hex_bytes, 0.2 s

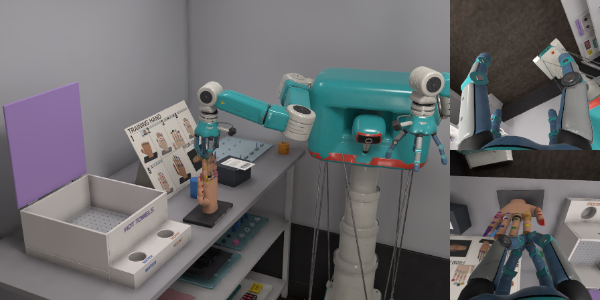R -62 689 1744, -8 99 7, -94 -5 -34, 0, tips 0 -4 122, 7 0 123, 0 7 122, -4 0 122. L 523 573 1433, 0 100 0, -96 0 29, 126, tips 0 73 123, 73 0 123, 0 -73 123, -73 0 123. Base. Camera 921, 0 36 93, 100 0 0

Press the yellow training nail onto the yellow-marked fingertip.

800800800800800800FFF800800800800800800800800800800800800800800800800800800000800800800800800800800800800800800800800800800
